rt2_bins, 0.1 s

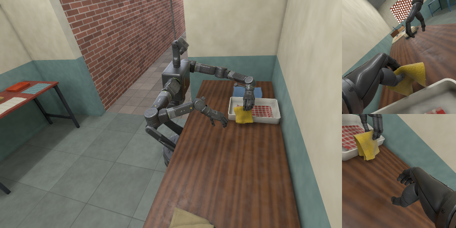R 405 -386 153, 13 5 -99, 99 9 14, 53, tips 15 13 124, 21 81 126, 4 81 125, -13 81 121, -28 83 109. L 570 -166 142, -4 -42 -91, 2 91 -42, 5, tips 19 -39 124, 21 -60 125, 4 -59 125, -12 -54 121, -27 -56 109. Base. Camera 502 -1388 986, -33 75 -58, 94 31 -13

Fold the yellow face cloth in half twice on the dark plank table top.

0 128 128 128 128 128 128 115 128 128 128 128 128 128 128 128 128 128 128 128 128 128 128 128 136 126 122 128 128 255 128 128 128 128 128 128 128 128 128 128 128 128 128 128 128 128 128 128
